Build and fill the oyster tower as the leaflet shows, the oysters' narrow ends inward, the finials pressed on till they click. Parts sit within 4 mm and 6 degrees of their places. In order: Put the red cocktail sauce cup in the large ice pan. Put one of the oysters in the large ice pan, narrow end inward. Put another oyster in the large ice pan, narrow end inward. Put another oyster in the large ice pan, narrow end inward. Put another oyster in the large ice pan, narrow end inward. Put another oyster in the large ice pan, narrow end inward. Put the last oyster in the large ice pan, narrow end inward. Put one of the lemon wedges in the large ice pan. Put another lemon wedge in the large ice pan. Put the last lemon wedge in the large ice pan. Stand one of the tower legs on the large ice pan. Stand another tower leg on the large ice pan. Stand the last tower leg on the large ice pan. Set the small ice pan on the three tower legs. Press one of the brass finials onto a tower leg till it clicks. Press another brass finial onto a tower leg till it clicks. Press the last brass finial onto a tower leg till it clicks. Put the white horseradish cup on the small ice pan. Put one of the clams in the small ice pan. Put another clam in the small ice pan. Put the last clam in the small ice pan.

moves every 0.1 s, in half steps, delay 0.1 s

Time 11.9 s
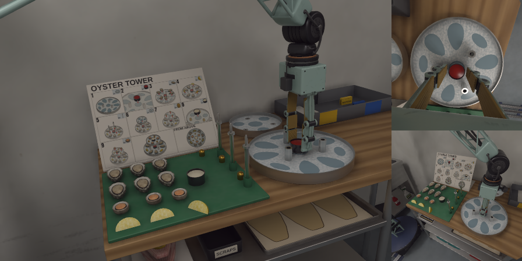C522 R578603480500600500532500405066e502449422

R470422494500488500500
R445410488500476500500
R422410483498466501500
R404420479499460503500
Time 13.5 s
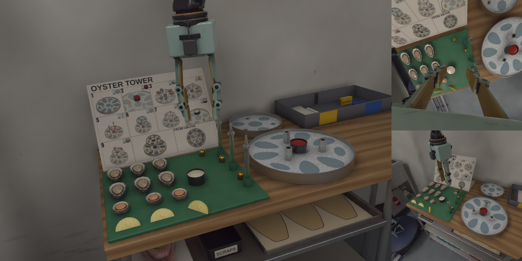C522 R500570461502600501600498492066e454390410

R392556476498454505500
R405576478498460505500
R424590482499468504500
R449594488499478504500
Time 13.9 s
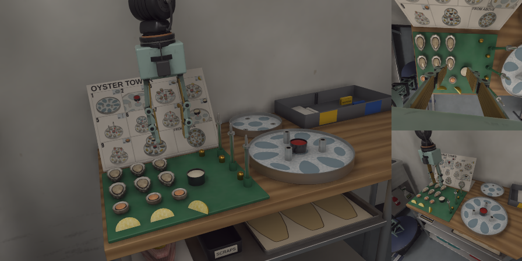C522 R479583456501600500597499523066e448390415

R470584494499488503500
R489566498499494503500
R495546498
R499524498
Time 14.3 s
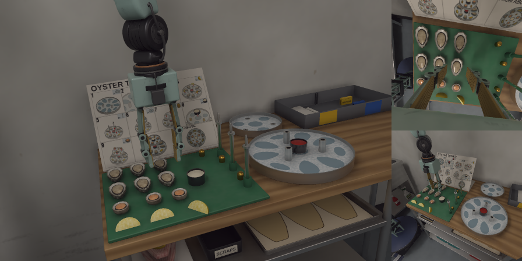C522 R474599455500600499595500532066e452401426

R500512500
R500504500
hold
hold
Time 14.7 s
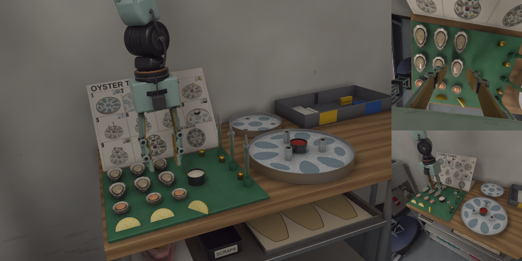C522 R474601455500600500595500532066e454403428

hold
R500510500500500500493
R500524500
R500540500500502500500
R500548500
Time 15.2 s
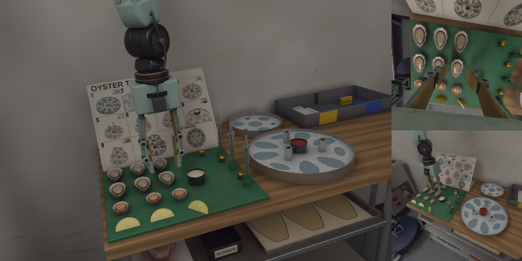C522 R474603455500600500595500532066e455405429

R500542500
R500528500
R499514498502500499500
hold
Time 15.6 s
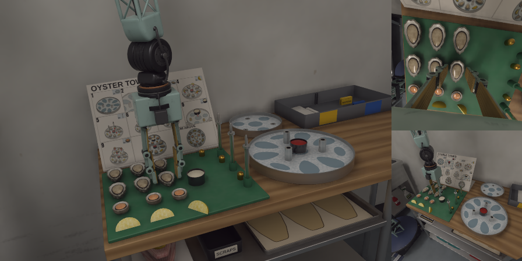C522 R474611455499600499595501531059e458412434

hold
R500500500
hold
hold
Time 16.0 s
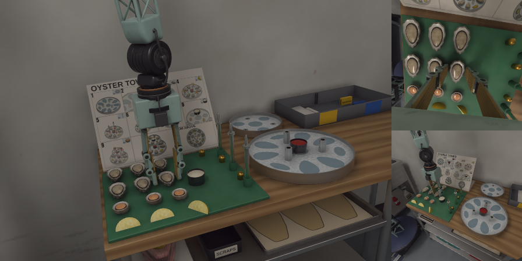C522 R474612455500600500595500531059e459412434

R500500500500500500486
hold
hold
hold
R500496500
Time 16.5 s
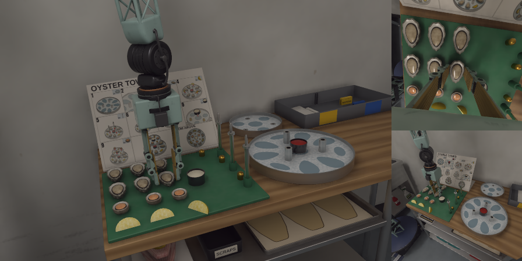C522 R474612455500600500595500531048e459413434

R500486500
R500468500500500500497
R503436501
R508406504500502500500
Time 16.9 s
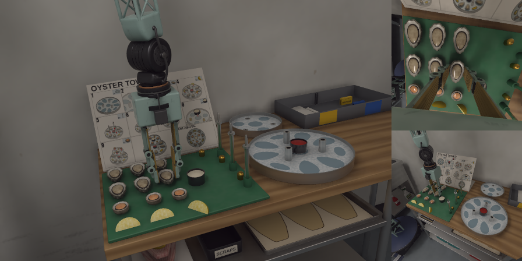C522 R474608455500600500595500531048e456407430

R521384505500506500500
R537378510498512501500
R561384517498520501500
R580396523498524501500
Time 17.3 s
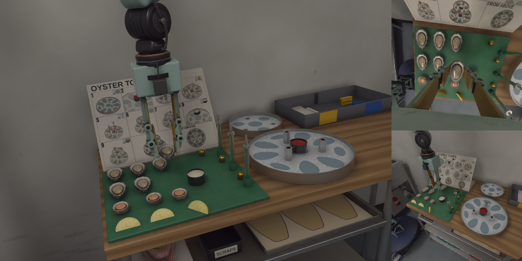C522 R478588456500600501596500527048e450394419

R599416529500530500500
R613434532500534500500
R623456535500538500500
R630474537500540500500
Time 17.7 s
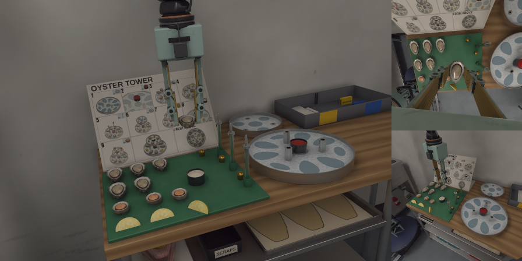C522 R496569462500600500600500507048e451389410

R632490538499540498500
R632500538499540496500
R632510538501540496500
R632518537502540495500
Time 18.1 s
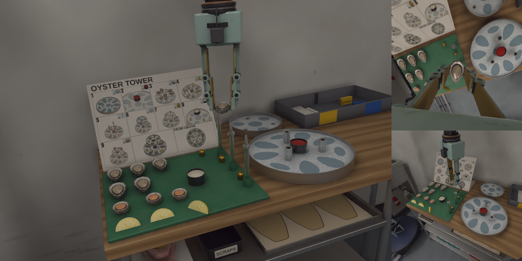C522 R522565469498600499598502479048e464398412

R631526535502540495500
R630534537502540495500
R628542538502538495500
R625546537502538493500
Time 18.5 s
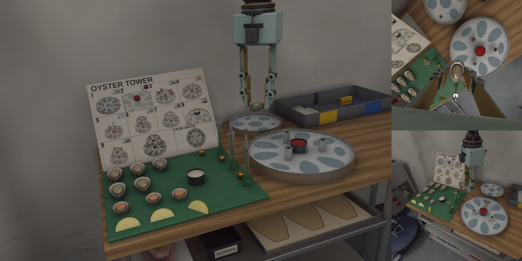C522 R549569477497600499588502452048e480414416

R625552535502538493500
R622558533502538495500
R616564534502536495500
R611566531502534493500
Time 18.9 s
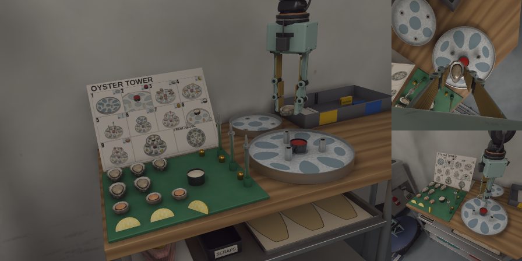C522 R577580485497600499569501428048e499444423

R597568529502528493500
R588572526504526494500
R576574522504522494500
R561576517504518494500
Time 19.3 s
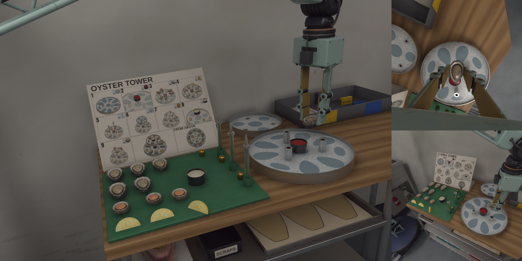C522 R594591490497600499555500417048e507465425

R543574514502514495500
R524562508
R508542506
R501522502502500495500
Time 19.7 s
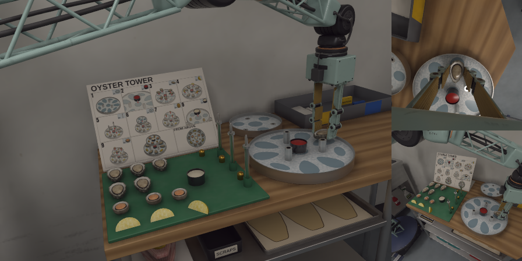C522 R603605493498600499546500411048e513487427

R501512502
hold
hold
hold
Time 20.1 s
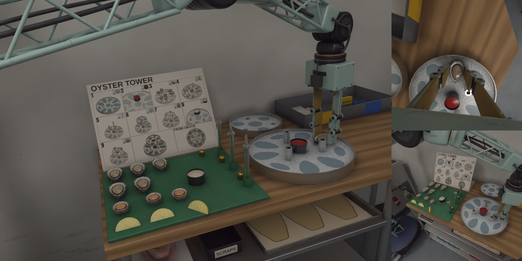C522 R603608493500600500546500411048e513487427

R500500500500500500511
hold
hold
hold
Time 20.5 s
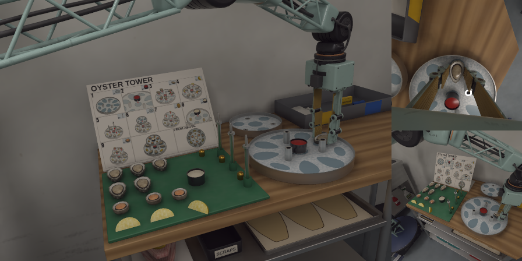C522 R603608493500600500546500411059e513486427

hold
hold
R500486500
R498468501
R489438500500496500500
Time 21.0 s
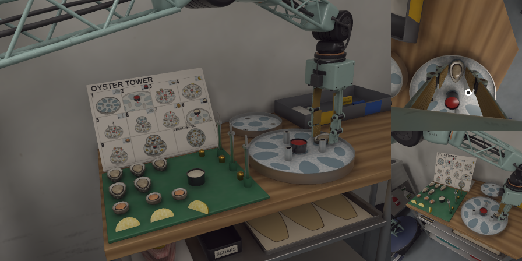C522 R603607493500600500546500411059e512486427

R478416497500494500500
R458402496500488500500
R441402495498482501500
R423412493498478501500
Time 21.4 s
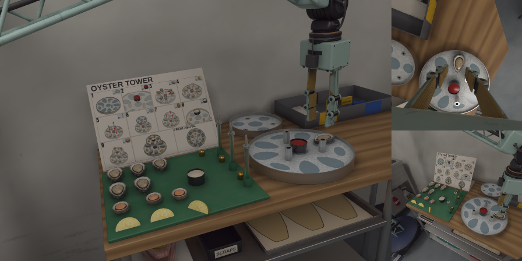C522 R597590493501600501552500414059e508469426

R412420491499474503500
R399430489499470503500
R389438490497468503500
R380448489497466503500
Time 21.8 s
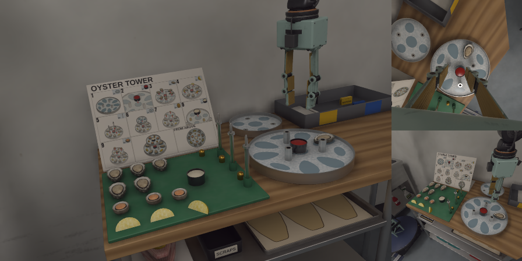C522 R578574491502600502567500426059e496441423

R375454487498464505500
R373466487496462506500
R371474488496462506500
R369482489496462506500
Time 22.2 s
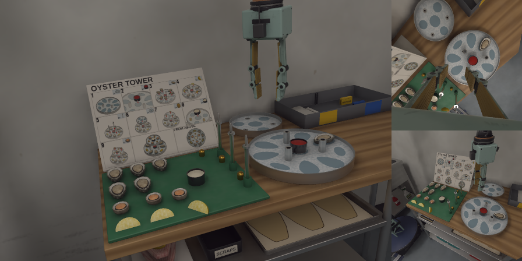C522 R553566488502600501584499446059e480418420

R368486487498462505500
R369494489498460505500
R369500489498460505500
R369508489498462505500
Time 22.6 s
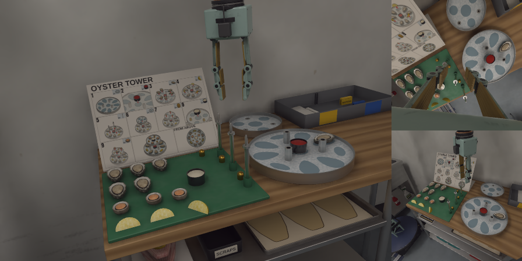C522 R526563485502600501596498471059e465403418

R369516489498462505500
R371526488498462505500
R373534487497462503500
R377544488497464503500
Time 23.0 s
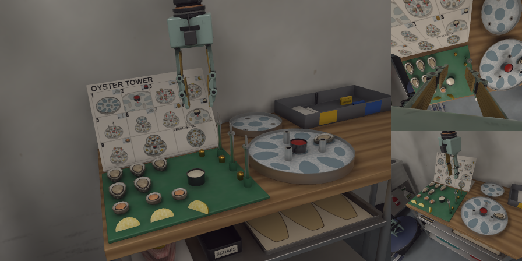C522 R499567482502600501600498498059e451395419

R380556489498464505500
R391572492498468505500
R404588491499472504500
R426596494499478504500
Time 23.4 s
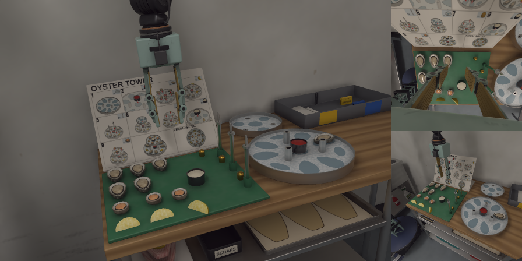C522 R473582479502600500597498524059e441396427

R454594495499486504500
R476578498499492504500
R489560498
R496538499
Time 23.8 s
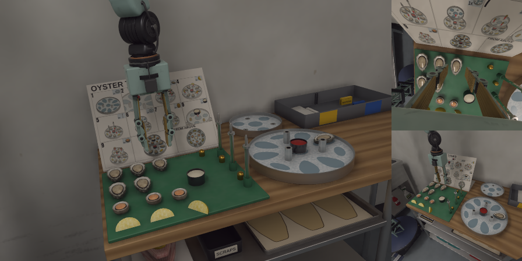C522 R466597478500600499595500531059e442404436

R500520500
R500508500502500499500
R500502500
hold
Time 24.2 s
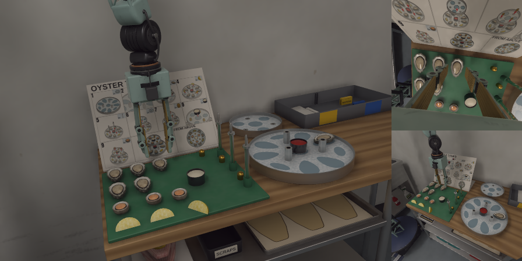C522 R466601478500600500595500531059e444407439

hold
hold
R500510500
R500524500
R501540502
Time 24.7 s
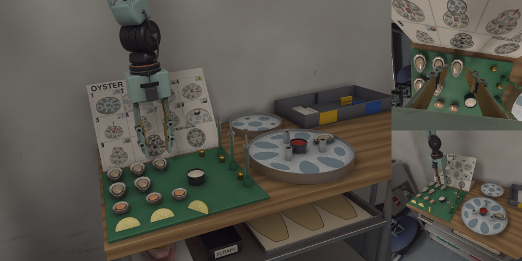C522 R466602478500600500595500531059e444408439

R500548500
R500542500
R500528500
R500514500
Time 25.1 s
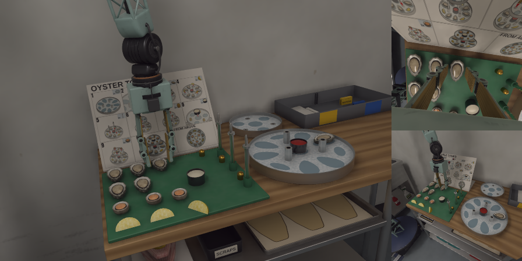C522 R466610478500600500595500531059e447414444

hold
R500502500
hold
hold
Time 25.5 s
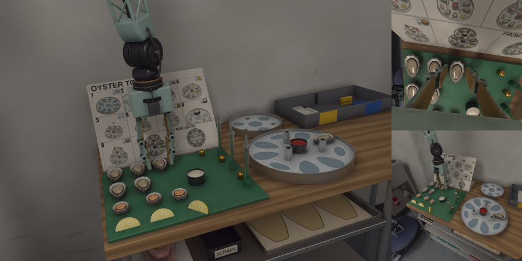C522 R466612478500600500595500531059e447416445

hold
R500500500500502500486
hold
hold
